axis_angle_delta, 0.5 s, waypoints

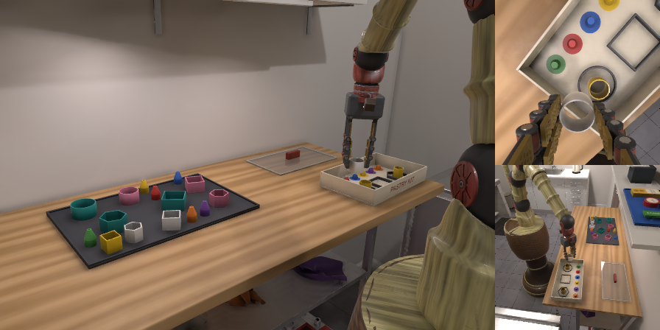R 305 -539 108, 1 1 -100, -93 -36 -1, 40. Base. Camera 125 512 446, 41 -85 -33, -90 -45 2

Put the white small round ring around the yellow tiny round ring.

position: -2.7 -2.5 -1.7; rotation: -0.31 0.16 -0.94 1.4; gripper: 3.1
base: 0.0 0.0 0.0
